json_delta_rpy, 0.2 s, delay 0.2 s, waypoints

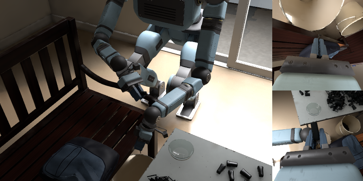R 692 203 343, 31 80 -52, 95 -21 25, 15. L 748 222 81, 47 -16 -87, 78 53 33, 3. Camera 1482 714 1131, -65 -43 -63, -53 85 -4

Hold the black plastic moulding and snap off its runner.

{"right": {"position": {"x": -0.1, "y": 0.0, "z": 0.1}, "rotation": {"roll": 0.2, "pitch": 0.3, "yaw": 0.0}, "grip": 0.08}, "left": {"position": {"x": -0.1, "y": 0.1, "z": 0.0}, "rotation": {"roll": 0.0, "pitch": 0.0, "yaw": -0.2}, "grip": 0.40}}
